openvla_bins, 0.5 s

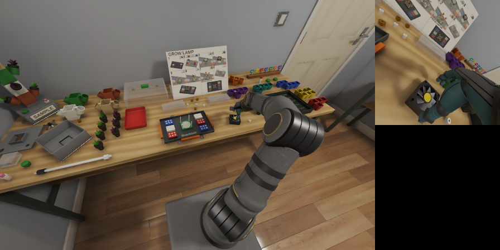R 281 -59 800, 0 67 74, 12 -74 67, 74, tips 12 -4 104, 18 82 105, 3 82 105. Base. Camera 603, 0 -67 -74

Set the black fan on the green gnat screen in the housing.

128 137 138 128 128 128 234 128 128 128 128 128 128 128 128 128 128 128 128
